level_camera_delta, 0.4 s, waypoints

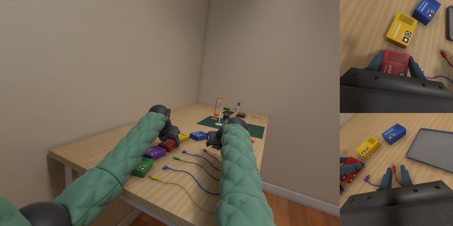R 216 309 765, -13 61 79, 99 0 16, 24. L 36 338 823, 31 75 58, 89 -1 -46, 63. Camera 360, 2 23 97, 100 -9 0

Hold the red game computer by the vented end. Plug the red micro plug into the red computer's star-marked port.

R498501505500500500500 L499500500501500501490
